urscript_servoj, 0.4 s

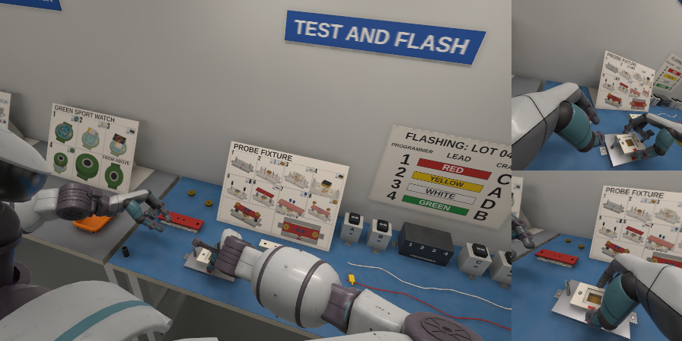R joints 97 50 -103 128 25 -49 100, 564 -9 42, -7 42 -91, 99 17 0, 31, tips 22 23 153, 22 94 155, 9 56 79. L joints 16 66 -15 137 38 -33 86, 535 171 130, 13 -78 -61, -98 -17 0, 8, tips 21 -38 154, 23 -78 155, 9 -54 93. Torso joints 461. Camera 50 -398 858, 72 37 -59, 49 -87 4
servoj([1.6934, 0.8774, -1.8012, 2.2332, 0.4316, -0.8515, 1.7414]) # right
rq_move(188) # right
set_thumb([0.022, 0.023, 0.153]) # right
set_index([0.022, 0.094, 0.155]) # right
set_middle([0.009, 0.056, 0.079]) # right
servoj([0.2839, 1.1441, -0.2681, 2.3866, 0.6633, -0.5712, 1.5017]) # left
rq_move(239) # left
set_thumb([0.021, -0.038, 0.154]) # left
set_index([0.023, -0.078, 0.155]) # left
set_middle([0.009, -0.054, 0.093]) # left
set_torso([0.461])

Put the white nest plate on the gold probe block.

servoj([1.6741, 0.8735, -1.7997, 2.2223, 0.4130, -0.8452, 1.7443]) # right
rq_move(221) # right
set_thumb([0.023, 0.037, 0.151]) # right
set_index([0.024, 0.080, 0.153]) # right
rq_move(240) # left
set_thumb([0.021, -0.038, 0.153]) # left
set_middle([0.009, -0.054, 0.092]) # left
